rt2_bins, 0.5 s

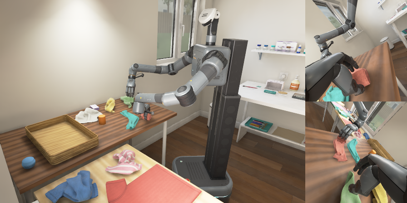R 584 -282 841, 0 1 -100, 22 98 1, 40, tips 17 18 124, 26 76 124, 6 75 125, -15 75 121. L 467 2 778, -10 -43 -90, 21 87 -44, 51, tips 17 -13 123, 27 -80 125, 6 -81 125, -16 -81 121. Base. Camera 510 1284 1378, -6 -93 -36, -100 6 2

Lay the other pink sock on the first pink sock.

0 128 128 128 128 128 128 148 128 128 128 128 128 128 128 128 128 128 128 128 128 127 124 129 126 128 121 128 127 128 128 129 128 128 129 128 128 129 128 128 128 128
